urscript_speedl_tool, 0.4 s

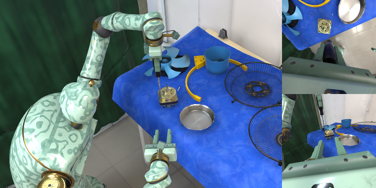R -44 1099 895, 12 7 99, 99 -11 -11, 36. L -48 987 1162, 0 100 0, -3 0 -100, 29. Camera 1253, -8 70 71, 99 12 0

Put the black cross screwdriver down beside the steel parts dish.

speedl(in_tool([0.000, 0.000, 0.000, 0.00, 0.00, 0.00]), a=5) # right
rq_move(171) # right
speedl(in_tool([0.002, 0.069, 0.000, -0.32, -0.01, 0.00]), a=5) # left
rq_move(255) # left
